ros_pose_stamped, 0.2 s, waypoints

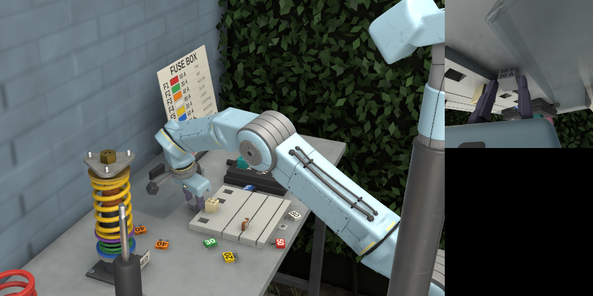R 696 217 34, 10 -22 -97, 95 32 2, 37. Base. Camera -517 670 819, 82 -37 -44, -41 -91 1
pose: {position: {x: 0.6960, y: 0.2168, z: 0.0337}, orientation: {x: 0.581, y: 0.805, z: -0.061, w: 0.106}}
gripper: {position: 0.0366}
base: {forward: 0.0000, left: 0.0000, turn_left: 0.000}

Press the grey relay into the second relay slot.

pose: {position: {x: 0.6953, y: 0.2159, z: 0.0337}, orientation: {x: 0.581, y: 0.805, z: -0.061, w: 0.105}}
gripper: {position: 0.0000}
base: {forward: -0.0001, left: 0.0001, turn_left: 0.000}
